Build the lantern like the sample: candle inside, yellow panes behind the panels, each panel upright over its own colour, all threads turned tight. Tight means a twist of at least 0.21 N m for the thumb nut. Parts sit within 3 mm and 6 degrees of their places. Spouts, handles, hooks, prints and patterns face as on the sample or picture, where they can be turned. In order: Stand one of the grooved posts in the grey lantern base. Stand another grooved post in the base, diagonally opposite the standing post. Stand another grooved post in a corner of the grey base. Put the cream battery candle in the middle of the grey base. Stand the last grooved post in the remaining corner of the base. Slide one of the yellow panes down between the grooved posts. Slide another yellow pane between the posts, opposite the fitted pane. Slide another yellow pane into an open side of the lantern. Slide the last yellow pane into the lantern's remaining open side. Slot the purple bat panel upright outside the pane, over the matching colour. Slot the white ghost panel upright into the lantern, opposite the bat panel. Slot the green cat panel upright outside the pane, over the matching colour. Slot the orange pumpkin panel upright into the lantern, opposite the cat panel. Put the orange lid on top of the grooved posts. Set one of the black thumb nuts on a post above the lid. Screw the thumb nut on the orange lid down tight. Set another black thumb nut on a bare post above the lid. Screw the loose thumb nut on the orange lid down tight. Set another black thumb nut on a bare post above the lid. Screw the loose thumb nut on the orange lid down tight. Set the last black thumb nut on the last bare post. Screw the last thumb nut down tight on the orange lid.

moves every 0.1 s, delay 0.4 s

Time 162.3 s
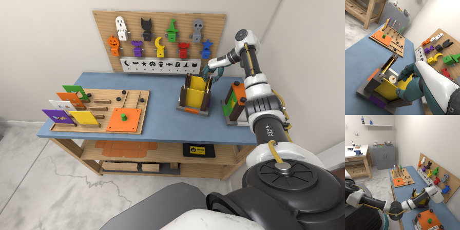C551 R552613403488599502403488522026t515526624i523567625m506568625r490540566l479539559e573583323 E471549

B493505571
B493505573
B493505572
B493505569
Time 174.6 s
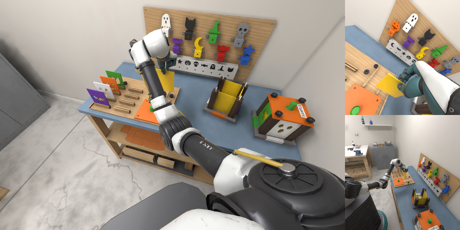C551 R497599402501600508520492598000t516540623i524552625m507552624r490540560l480538554e512602315 E471549

R537488499500481500500
R537487500500481500500
R537487500500481500500
R537487500500481500500
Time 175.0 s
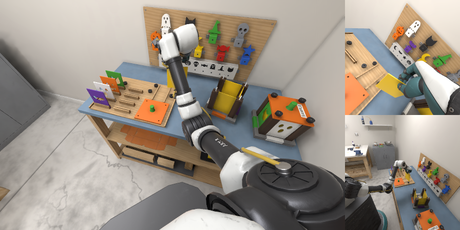C551 R513595403499600508492492599000t516540623i524552625m507552624r490540560l480538554e533602320 E471549

R536488499499481501500
R536488500499481501500
R537487500500482500500
R537487500500482500500
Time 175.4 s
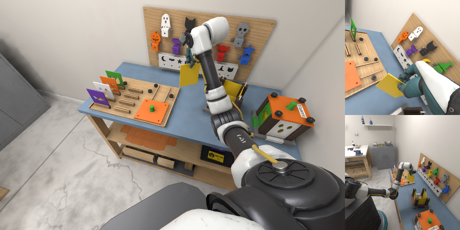C551 R528590404497600507465492593000t516540623i524552625m507552624r490540560l480538554e559596321 E471549

R537487500500481501500
R537488500499481501500
R537488500499481500500
R535490500500482499500
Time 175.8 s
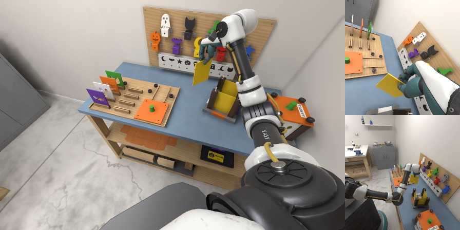C551 R544586404496600506442493581000t516540623i524552625m507552624r490540560l480538554e578584319 E471549

R529498499500484499500
R522508499500488500500
R512512499500493500500
R505513498
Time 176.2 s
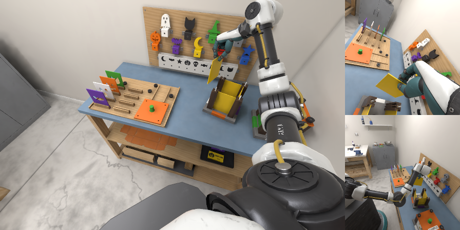C551 R560582405494600503422493562000t516540623i524552625m507552624r490540560l480538554e581574322 E471549

R501510497500499499500
R500506497
R499503498
R499502498
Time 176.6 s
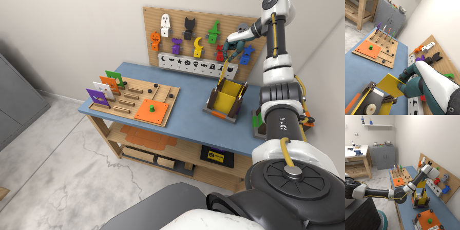C551 R568585405494600502414493550000t516540623i524552625m507552624r490540560l480538554e580571323 E471549

R499500498
hold
hold
hold
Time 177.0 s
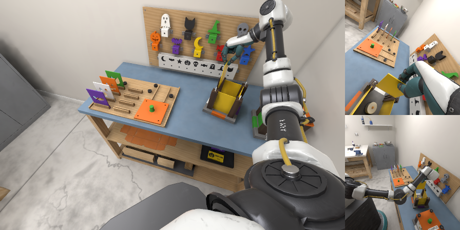C551 R568589405494600502413494549000t516540623i524552625m507552624r490540560l480538554e581573322 E471549

hold
hold
hold
R499498497
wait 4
R500499498501500502500
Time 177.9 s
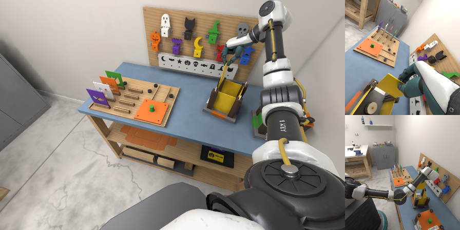C551 R568589405494600502413494549000t516540623i524552625m507552624r490540560l480538554e581573322 E471549

R500500498
R500500498501501502500
R499499498
R500499497
R499500497
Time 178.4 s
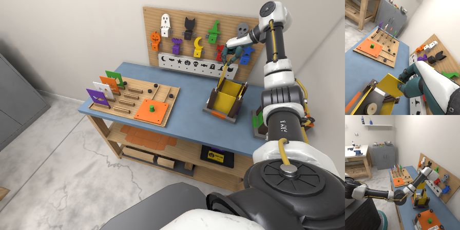C551 R568590405493600503413492549000t516540623i524552625m507552624r490540560l480538554e582573321 E471549

R499501498
R499501498
R499501498
R500501498
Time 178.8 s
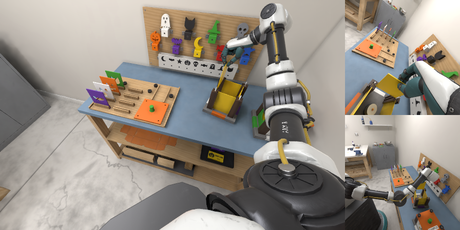C551 R568590405491600503414491550000t516540623i524552625m507552624r490540560l480538554e583573320 E471549

R500501498
R499501498
hold
hold
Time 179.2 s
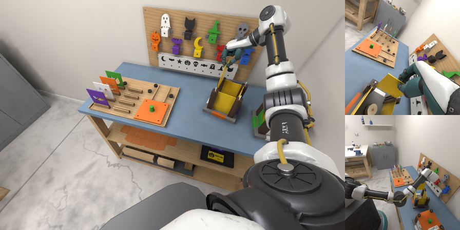C551 R568592405491600503414491550000t516540623i524552625m507552624r490540560l480538554e583574320 E471549

hold
R500507497
R500518497499500500500
R500529498
R500535498
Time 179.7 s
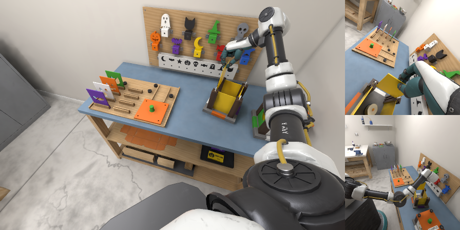C551 R568592405491600503414491550000t516540623i524552625m507552624r490540560l480538554e584574320 E471549

R499540498
R500540498
R499535498
R499527498
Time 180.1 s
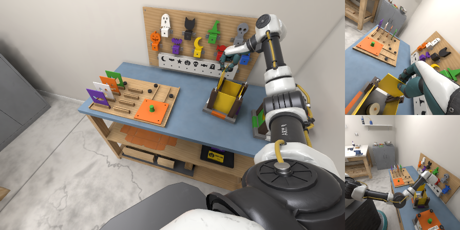C551 R568602405491600502414492550000t516540623i524552625m507552624r490540560l480538554e585578318 E471549

R499518498
R499511498
R500504498
hold
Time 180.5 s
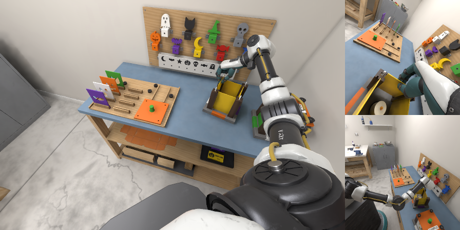C551 R568618405491600502414491550000t516540623i524552625m507552624r490540560l480538554e584583316 E471549

hold
hold
hold
Rt503524488i496486493m498488493l500499500
